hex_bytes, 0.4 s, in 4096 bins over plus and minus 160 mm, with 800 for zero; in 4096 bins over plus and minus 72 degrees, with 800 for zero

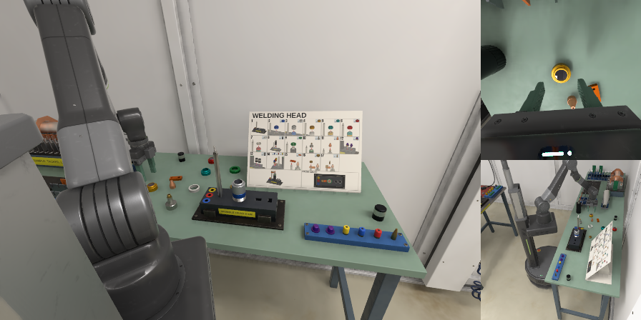R -391 431 744, 1 100 -1, 22 1 98, 58. Base. Camera 504, -3 46 89, 100 6 0

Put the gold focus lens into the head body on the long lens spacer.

81980386C7F7804801795800800800
